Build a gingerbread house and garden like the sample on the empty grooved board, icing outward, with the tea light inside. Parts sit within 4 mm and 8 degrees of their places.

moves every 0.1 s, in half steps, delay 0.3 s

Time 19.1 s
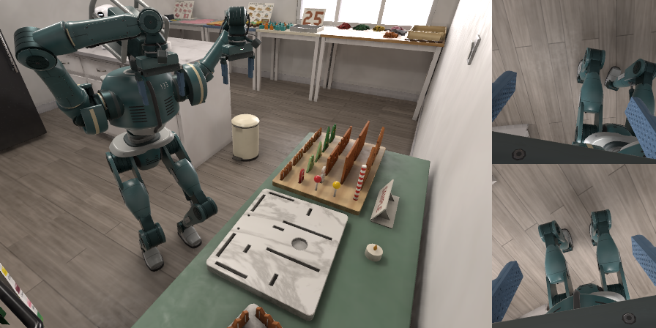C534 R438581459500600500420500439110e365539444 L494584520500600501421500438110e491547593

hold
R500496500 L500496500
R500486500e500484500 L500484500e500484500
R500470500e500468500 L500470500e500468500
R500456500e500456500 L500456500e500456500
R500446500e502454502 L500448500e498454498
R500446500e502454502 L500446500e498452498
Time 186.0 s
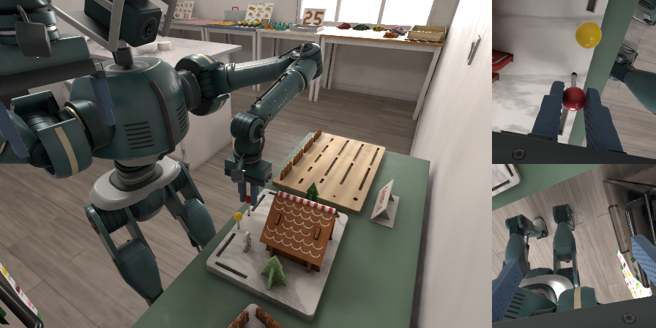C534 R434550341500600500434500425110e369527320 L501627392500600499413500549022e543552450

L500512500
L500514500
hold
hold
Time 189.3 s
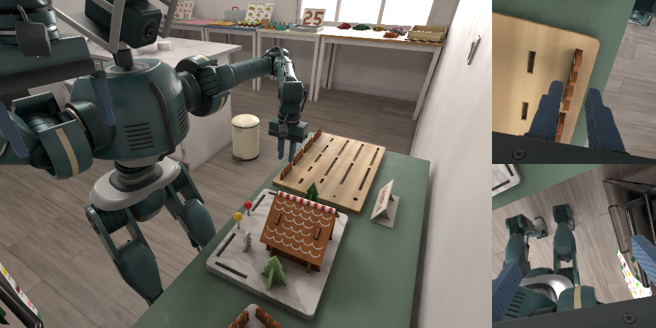C534 R434550341500600500434500425110e369527320 L532625441499600499415500552025e530566514

L500502500500500500500
L500500500
L500504500
L500528498
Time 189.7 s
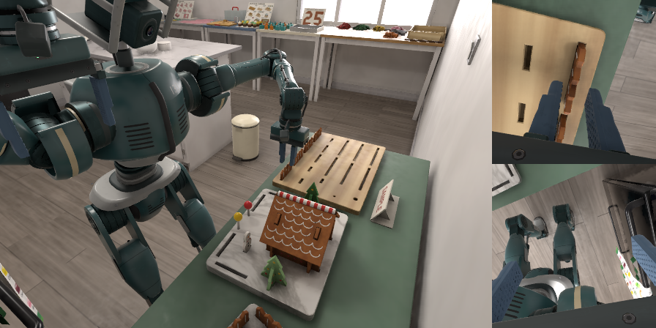C534 R434550341500600500434500425110e369527320 L533630442499600499415500553025e528568516

L500550500
L500546500500500498500
L500524500
L500508500
hold
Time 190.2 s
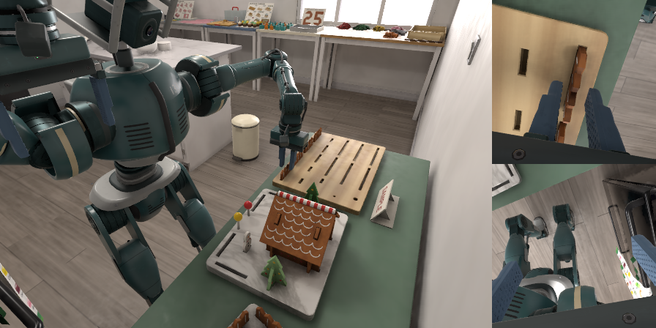C534 R434550341500600500434500425110e369527320 L533635442499600499415499553025e529569516

L500500500
hold
L500500500500500500476
hold
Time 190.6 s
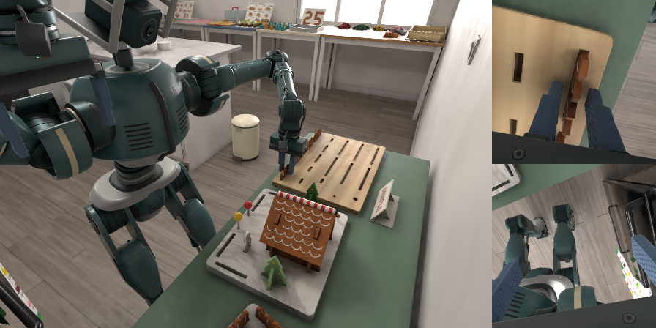C534 R434550341500600500434500425110e369527320 L533638442500600499415500553025e529569515

hold
hold
hold
hold
L500496500
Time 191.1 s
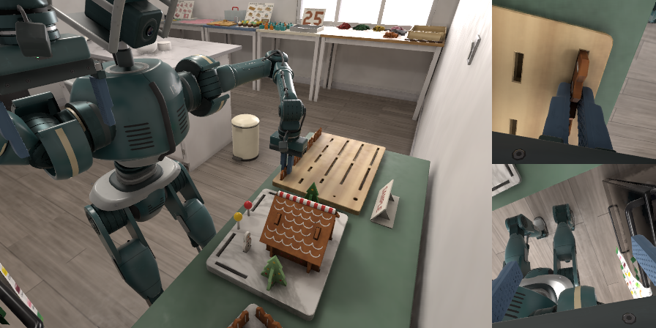C534 R434550341500600500434500425110e369527320 L533638442500600499415500553007e529569515

L500482500
L500462500
L497442492
L492430479500496500500
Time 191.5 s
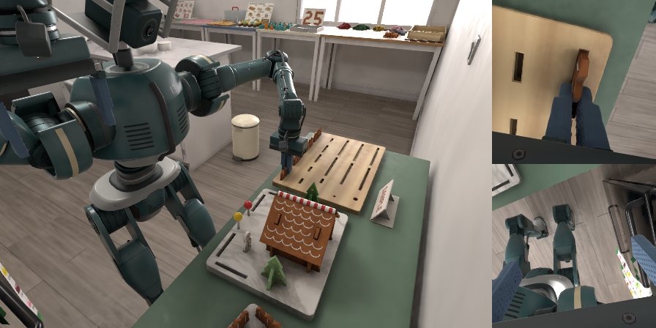C534 R434550341500600500434500425110e369527320 L533638442500600499415500553007e529569515

L478426452500488500500
L467428425500476500500e547442422
L457440404500462502500e554432396
L452454393500448502500e547430378
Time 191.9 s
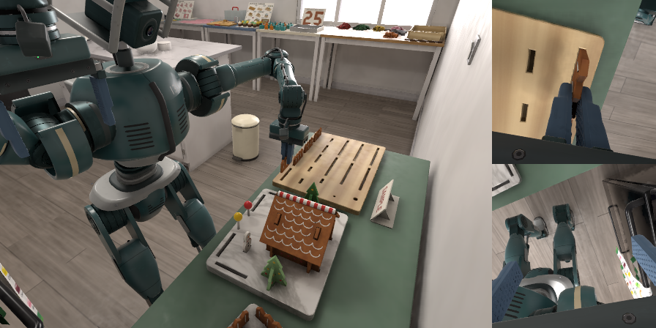C534 R434550341500600500434500425110e369527320 L532625439500600499414501551007e529568515

L446468389498440502500e534438367
L444474384498438500500e523444363
L443478382498436502500e509450360
L443482382498434502500e495456361
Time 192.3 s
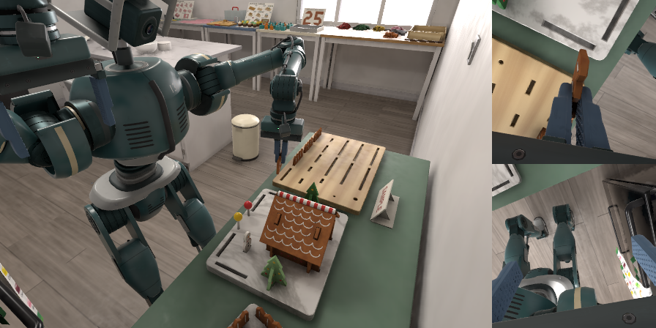C534 R434550341500600500434500425110e369527320 L523613419500600500403500524007e539555495

L445484382498434502500e482462366
L443486382498436500500e470468369
L443488382498436500500e460474372
L443496382498436500500e451484377
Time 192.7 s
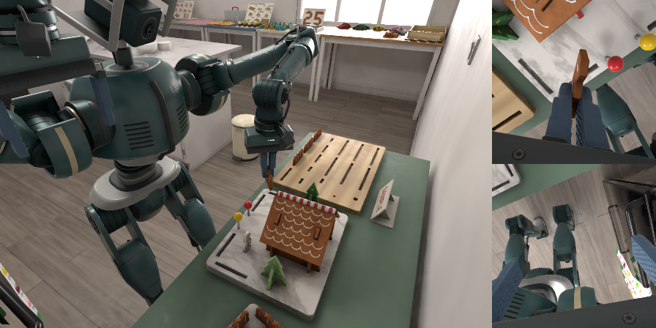C534 R434550341500600500434500425110e369527320 L511609395500600500402500478007e542543465

L445512380498436502500e445496380
L446530385498438502500e440510386
L453556401498446500500e445528401
L461578420498458500500e453542417
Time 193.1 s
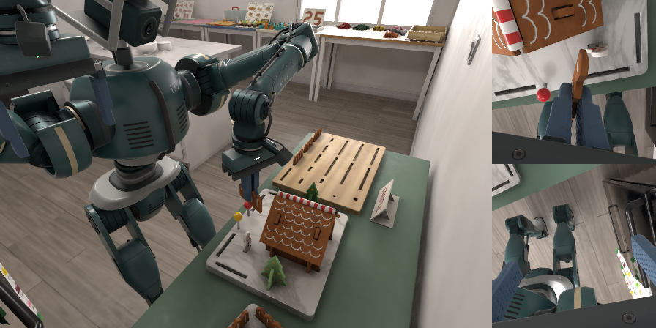C534 R434550341500600500434500425110e369527320 L499607371500600500422500437007e534538438

L477588448498474500500e471550441
L491584471498488500500e485544463
L499570488498496500500
L500550496
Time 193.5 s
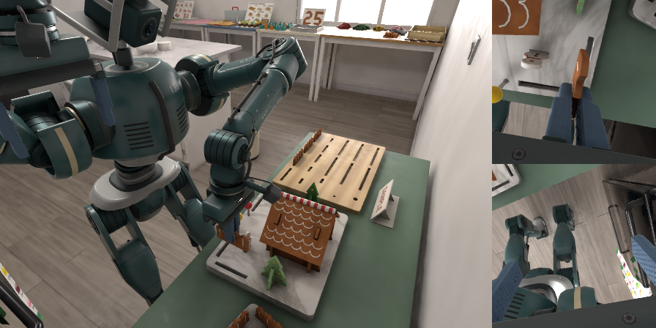C534 R434550341500600500434500425110e369527320 L490619351499600501449500414007e522543417

L502528500
hold
hold
hold
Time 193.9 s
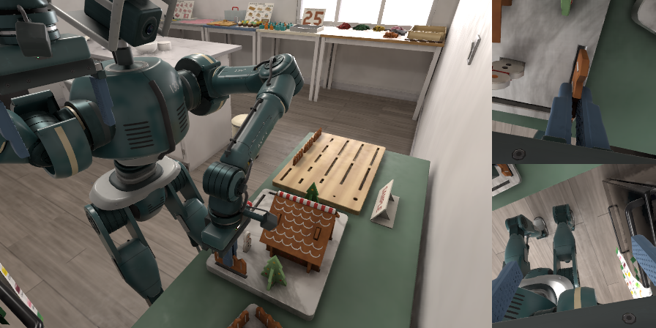C534 R434550341500600500434500425110e369527320 L489632349500600500452500412007e520550411

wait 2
L500502500
L500504500
L500508500
L500510500
L500512500
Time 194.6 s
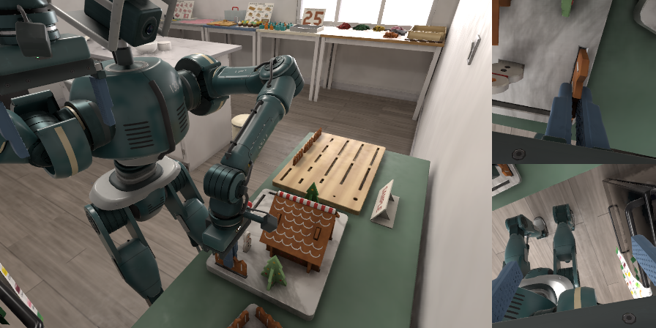C534 R434550341500600500434500425110e369527320 L489633349500600500452500413007e520551411

L500512500
L500512500
L500514500
L500508500
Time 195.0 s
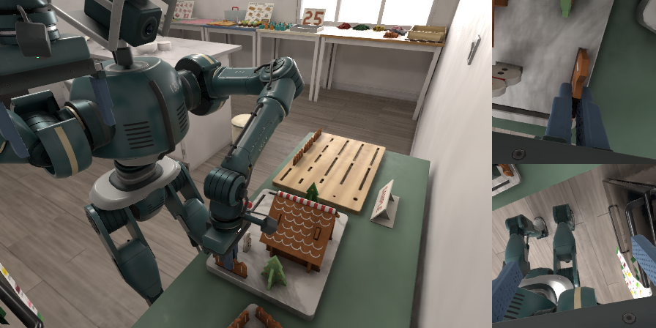C534 R434550341500600500434500425110e369527320 L489634349500600500451500413007e520552411

hold
hold
L500500500500500500510
hold
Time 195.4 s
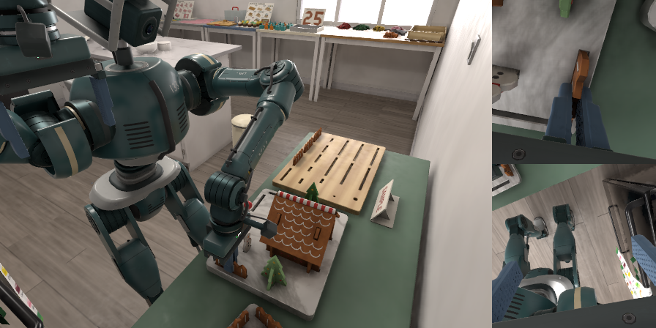C534 R434550341500600500434500425110e369527320 L489637349500600500452500413007e520554410

hold
hold
hold
hold
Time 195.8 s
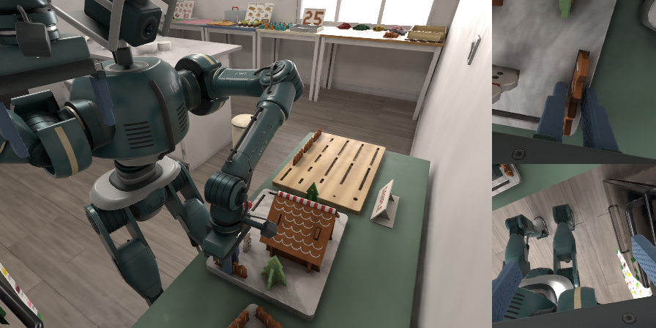C534 R434550341500600500434500425110e369527320 L489637349500600500452500413017e520554410

L500482500500500500508
L500462500
L503442506e503464516
L510432519e510456527
L526436549500504500500e529454553
L543448580500512500500e549458579
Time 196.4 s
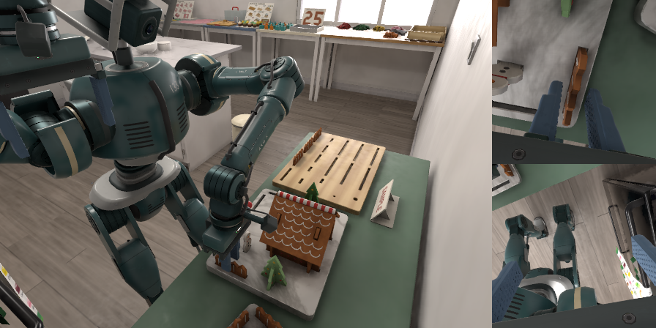C534 R434550341500600500434500425110e369527320 L489632349500600500452500413025e521552411

L555468603500526500500e559470600
L558482612500538500500e560484610
L560494616502550500500e557498618
L560498616502556500500e551506623
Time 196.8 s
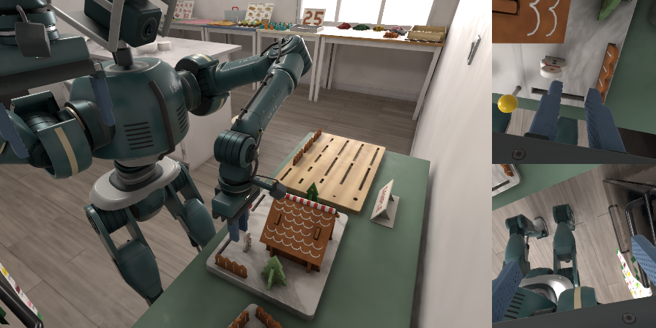C534 R434550341500600500434500425110e369527320 L495619361500600499446499416025e526543422

L562502616502560500500e541514626
L562506616502560498500e530518631
L562506616502562498500
L560506616500562500500
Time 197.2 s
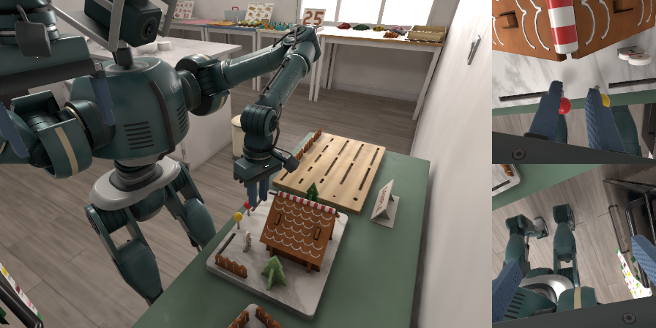C534 R434550341500600500434500425110e369527320 L507618385500600499420499440025e538541446

L562506616502560500500
L562506614502560498500
L560506614502560498500
L560506614502560500500
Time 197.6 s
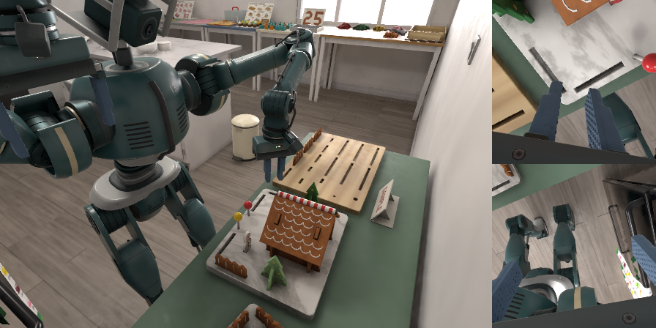C534 R434550341500600500434500425110e369527320 L519619409499600498402499479025e542547475

L560508614502560500500
L560510614502558498500
L556512612502548498500
L555514605502536498500
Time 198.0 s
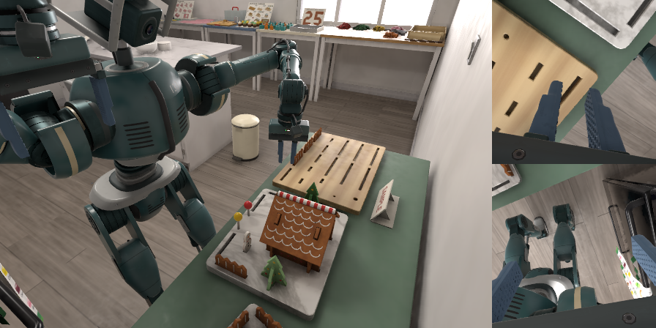C534 R434550341500600500434500425110e369527320 L531620432499600498402499522025e535559504

L548520593504522500500e439556551
L539526578504510500500e450544538
L524534548
L510538523
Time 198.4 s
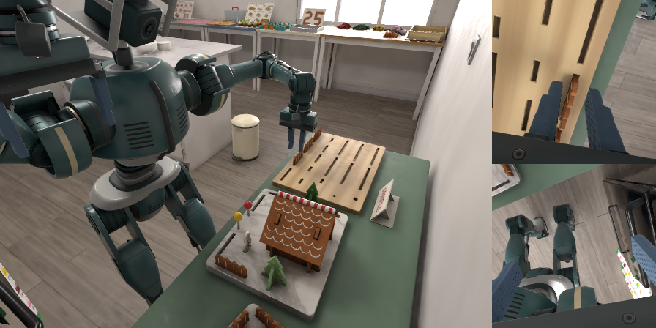C534 R434550341500600500434500425110e369527320 L542623454499600498414500551025e520572524

L503526506
hold
hold
hold
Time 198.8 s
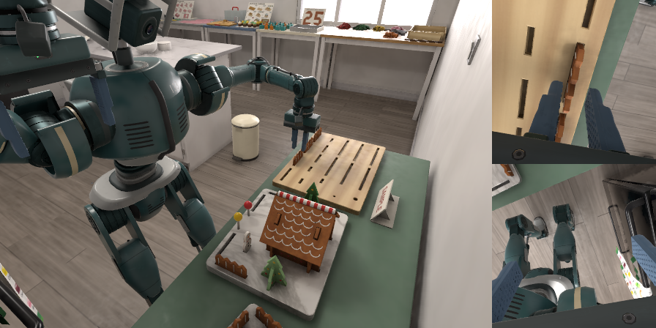C534 R434550341500600500434500425110e369527320 L546629462498600499415499553025e513579529

L500528500500502498500
L502554498
L502550500498502500500
L502524500
L500508500
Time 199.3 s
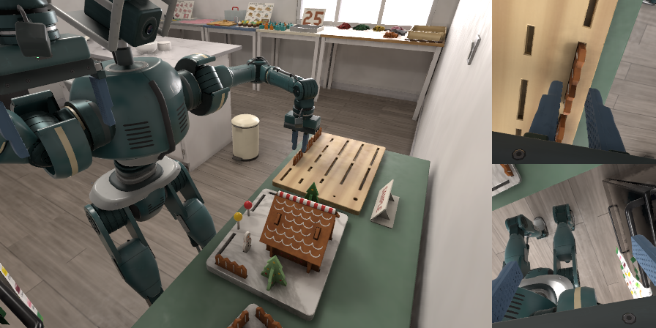C534 R434550341500600500434500425110e369527320 L546632463499600499415500553025e513578530

hold
hold
hold
L498498500500500500476
